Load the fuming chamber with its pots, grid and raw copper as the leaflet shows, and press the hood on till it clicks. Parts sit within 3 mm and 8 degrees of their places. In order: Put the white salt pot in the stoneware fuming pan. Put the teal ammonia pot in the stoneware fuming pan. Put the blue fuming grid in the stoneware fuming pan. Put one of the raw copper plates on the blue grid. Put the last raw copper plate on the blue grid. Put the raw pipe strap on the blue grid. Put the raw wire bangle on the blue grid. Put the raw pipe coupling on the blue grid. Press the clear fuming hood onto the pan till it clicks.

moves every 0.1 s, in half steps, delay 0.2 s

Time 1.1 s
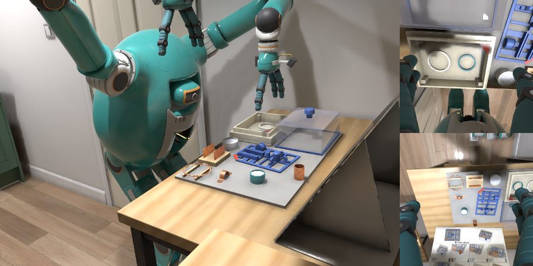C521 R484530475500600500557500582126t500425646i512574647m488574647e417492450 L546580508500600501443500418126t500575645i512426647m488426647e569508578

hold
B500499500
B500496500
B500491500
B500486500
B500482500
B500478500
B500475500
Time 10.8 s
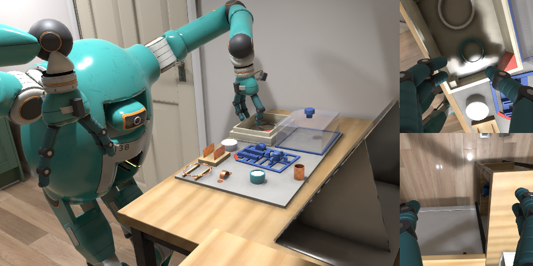C521 R432574402500600500557499582126t500425646i512574647m488574647e361518380 L530595509515598516553506415055t500537646i512464647m488464647e531514567

L448500450517486475500
L451502450516486474500
L455510454514486475500e479490359
L458518459513486477500
L470524473512490481500
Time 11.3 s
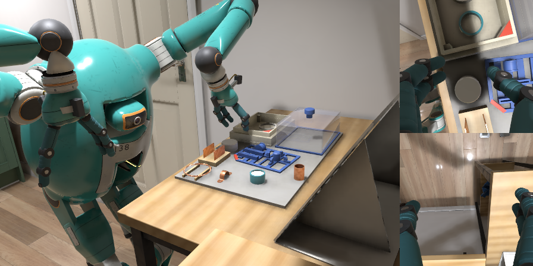C521 R432574402500600500557499582126t500425646i512574647m488574647e361517380 L517594496534587535565505424057t500538646i512463647m488463647e531509529

L487526488508494485500
L497518497
L500508500
L500502500500500500500
L500500500
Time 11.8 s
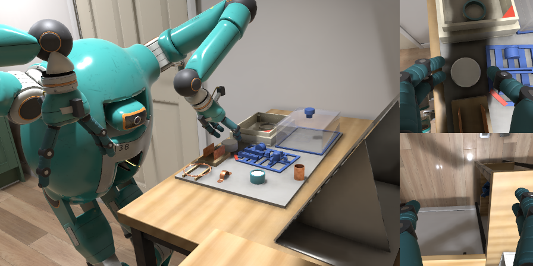C521 R432574402501600500557499582126t500425646i512574647m488574647e361517380 L512599491543579544570501429057t500538646i512463647m488463647e528511513

hold
L501504501
L501510501
L501518501501498499500
L501522501
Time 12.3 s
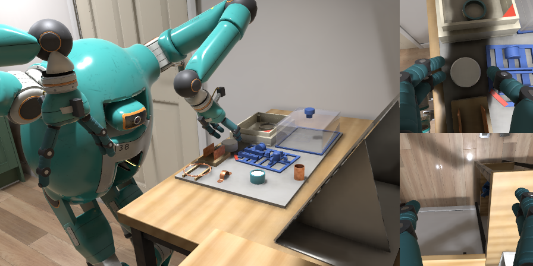C521 R432574402501600500557499582126t500425646i512574647m488574647e361517380 L512600492543579544570501429057t500538646i512463647m488463647e528512513

L501524501
L500520500t500498500i500502500m500502500
L500516500t500495500i500505500m500505500
L500512500
Lt500494500i500505500m500505500
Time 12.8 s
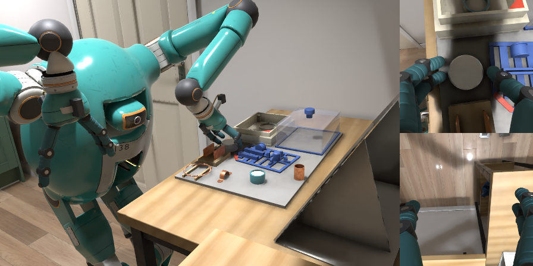C521 R432574402501600500557499582126t500425646i512574647m488574647e361517380 L512606492543578545571501429054t500536646i512464647m488465647e528516510

Lt500494500i500505500m500505500
Lt500499500i500505500m500505500
Li500505500m500505500
Li500500499
Lm500505500
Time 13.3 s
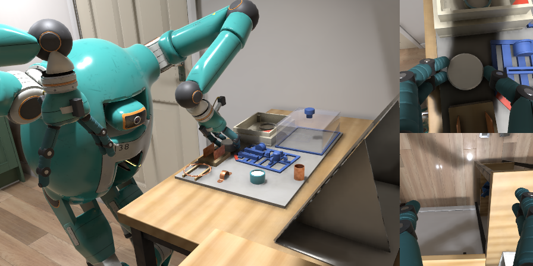C521 R432574402501600500557499582126t500425646i512574647m488574647e361517380 L512606492543578545571502429047t500533646i512469646m488467647e528517510

Li500499500m500505500
Lt500494498i500505499m500504499
Lt500487496i500510498m500509498
Lt500482495i500515497m500514497
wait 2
Li500515497
hold
L501500499
L501496499500500500500
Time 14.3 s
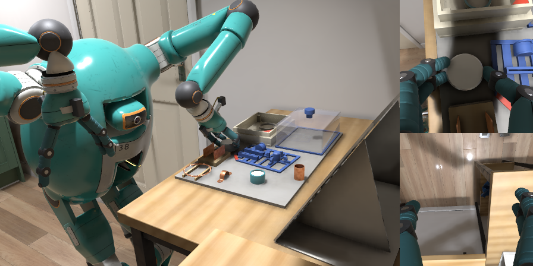C521 R432574402501600500557499582126t500425646i512574647m488574647e361517380 L512606492543578545571502429042t500529645i512470646m488469646e528517510

L501490499497500503500
L501486499490500508500
L501486501485500513500
L503488503481500518500
L503490503477500522500
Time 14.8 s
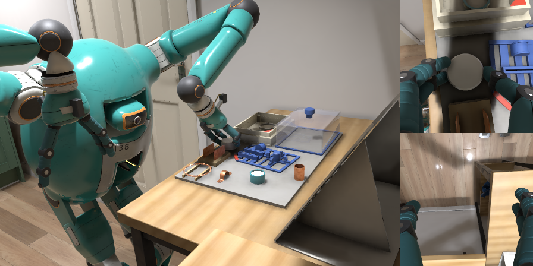C521 R432574402501600500557499582126t500425646i512574647m488574647e361517380 L512604492537585538571501429042t500529645i512471647m488469646e530514517

L501492501476500524500e518494584
L501492501476500527500e514496589
L503492503476502527500
L503494503474500525500
L503496503474500525500
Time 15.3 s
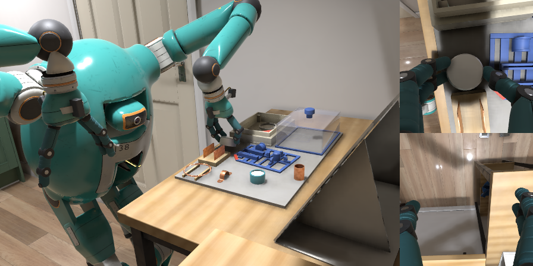C521 R432574402501600500557499582126t500425646i512574647m488574647e361518380 L512602492518596520570502429042t500529645i512471647m488469646e535514540

L503496503476500527500
L502496504476500527500
L503498503474500525500
L503498503474500525500
L503498503474500525500
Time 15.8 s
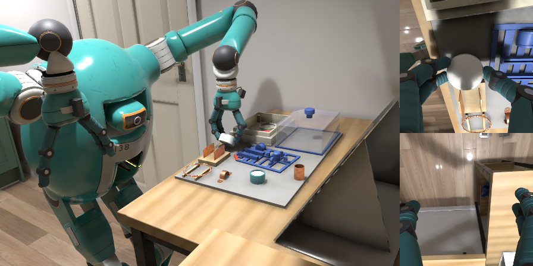C521 R432574402501600500557499582126t500425646i512574647m488574647e361518380 L512601492491599493570501429042t500529645i512471647m488469646e534519563

L503500503474500525500
L501502501474500525500
L501502501474500525500
L501504501476502527500
L501506501476502527500
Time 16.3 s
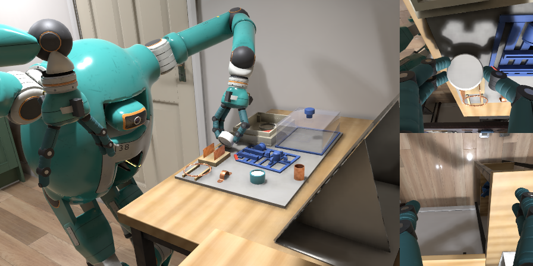C521 R432574402501600500557499582126t500425646i512574647m488574647e361518380 L512601492468590470570501428042t500529645i512471647m488469646e530524579

L501508501474500525500
L501508501474500525500
L501508501476500524500
L501508501477500522500
L500506500480500519500
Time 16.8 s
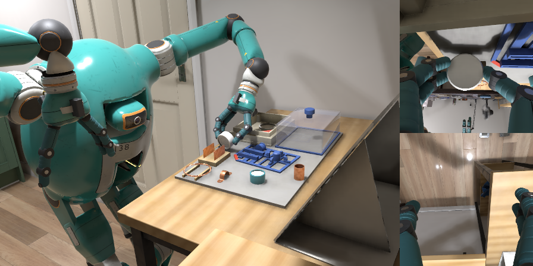C521 R432574402501600500557499582126t500425646i512574647m488574647e361518380 L512603491451573453570501428042t500529645i512471647m488469646e527530586

L500504500485500513500
L500504500492500509500
hold
hold
hold
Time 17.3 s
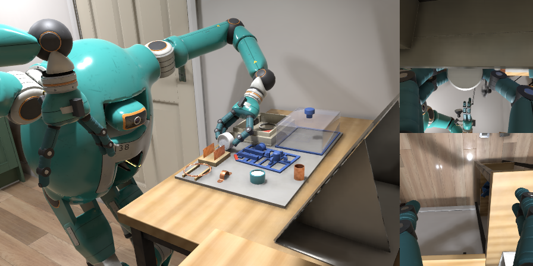C521 R432574402501600500557499582126t500425646i512574647m488574647e361518380 L512604491443561445570501428042t500529645i512471647m488469646e528533587

L500502500
L500506500
L500506500
L500506500
L500506500
hold
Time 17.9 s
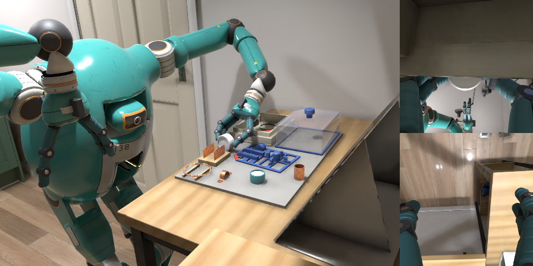C521 R432574402501600500557499582126t500425646i512574647m488574647e361518380 L512605491443561445570501428042t500529645i512471647m488469646e528533587

L500502500
hold
L500504500
L500500500
hold
hold
